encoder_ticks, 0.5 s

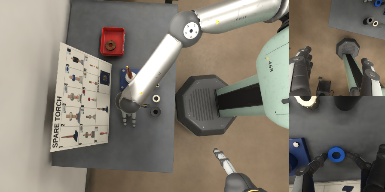R joints 91 -7 -123 51 -64 22 70, 622 3 19, -1 -1 -100, 14 99 -1, 47, tips 0 -34 145, 23 102 129, 0 31 147, -23 99 132. L joints 161 56 -125 138 -83 44 -107, 339 277 344, 0 0 -100, 0 -100 0, 126, tips 0 76 145, 23 -74 147, 0 -74 147, -23 -74 147. Torso joints 687. Base. Camera 556 78 880, -1 -14 -99, -100 9 0
3085,1972,644,2624,1318,2295,2842,47,0,-34,145,23,102,129,0,31,147,-23,99,132,3878,2690,627,3621,1100,2543,826,126,0,76,145,23,-74,147,0,-74,147,-23,-74,147,687,0,0,2048

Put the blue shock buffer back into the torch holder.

3080,1972,643,2621,1321,2292,2842,26,0,-23,143,23,95,135,0,15,143,-23,93,137,3877,2690,626,3621,1101,2542,826,126,0,76,145,23,-74,147,0,-74,147,-23,-74,147,687,0,0,2048
